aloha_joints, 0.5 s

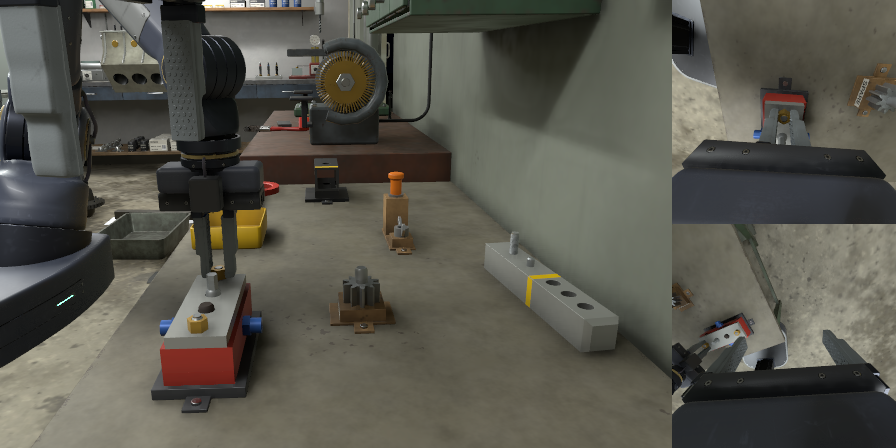R joints -14 29 -13 63 -14 90 3, 530 -252 273, 0 0 -100, 0 -100 0, 110. L joints -54 43 -37 101 8 51 124, 428 32 80, 0 0 -100, 96 27 0, 16. Torso joints 434. Camera 722 -527 313, -25 93 -28, 97 26 -1
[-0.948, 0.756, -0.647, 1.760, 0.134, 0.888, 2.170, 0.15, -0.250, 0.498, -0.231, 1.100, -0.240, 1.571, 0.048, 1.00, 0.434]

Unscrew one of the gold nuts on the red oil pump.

[-0.911, 0.739, -0.590, 1.759, 0.083, 0.885, 2.009, 0.25, -0.250, 0.499, -0.231, 1.099, -0.240, 1.571, 0.048, 1.00, 0.434]
